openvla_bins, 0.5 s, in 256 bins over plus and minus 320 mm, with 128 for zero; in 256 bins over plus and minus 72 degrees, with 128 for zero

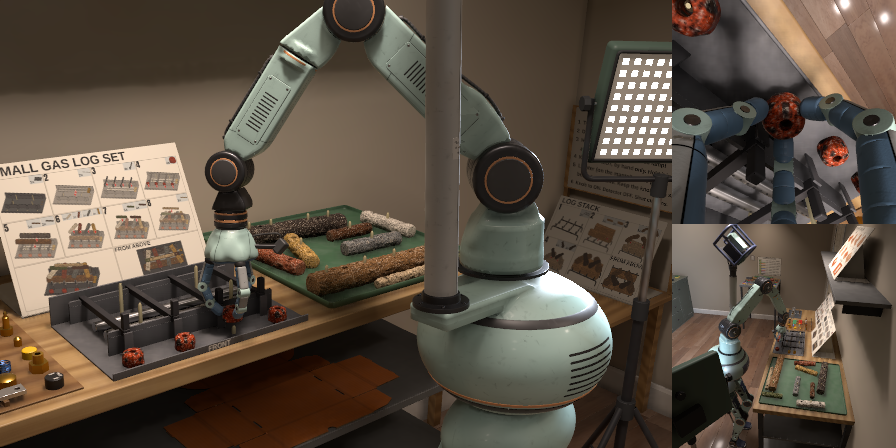R -189 152 1452, -1 98 17, -49 15 -86, 29, tips 0 -22 146, 20 11 146, -19 11 146. Base. Camera 636, 3 -95 -30

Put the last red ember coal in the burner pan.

129 132 128 129 128 128 26 128 128 128 128 128 128 128 128 128 128 128 128
